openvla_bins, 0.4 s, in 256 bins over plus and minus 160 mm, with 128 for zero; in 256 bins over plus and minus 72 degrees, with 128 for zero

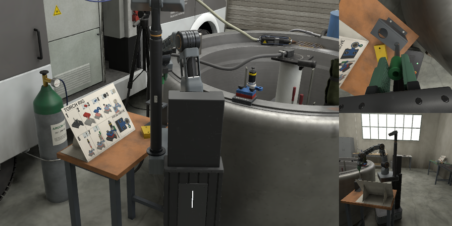R -42 -200 2311, -9 77 63, 95 -11 28, 23. Base. Camera 1949, 1 -90 -43

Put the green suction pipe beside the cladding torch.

180 103 82 128 128 128 1 128 128 128
